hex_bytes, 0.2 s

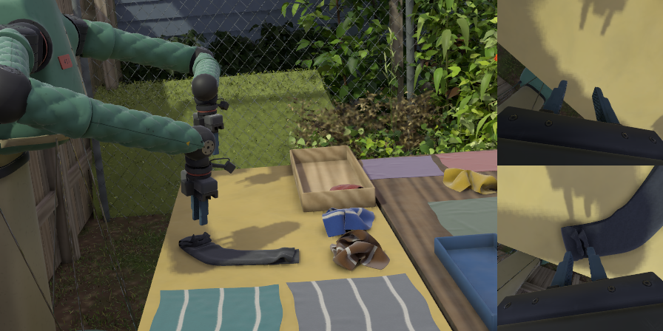R -174 594 1654, -8 99 11, 55 14 -82, 26. L -166 535 2141, 0 100 0, 60 0 -80, 45. Base. Camera 679, -2 27 96, 100 8 0

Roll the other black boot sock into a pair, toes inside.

80174B83265A7F8805C41800800800800800800969800800800
